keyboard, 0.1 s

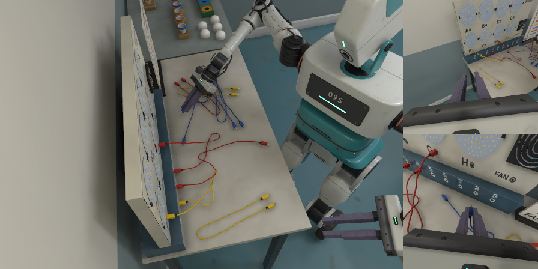R -153 1016 890, -63 69 -36, -50 0 87, 12. L 266 780 252, -85 50 14, 17 0 99, 24. Base. Camera 1087, -6 81 59, 100 8 0

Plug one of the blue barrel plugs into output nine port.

R> a15 f4 w11 e6 x12
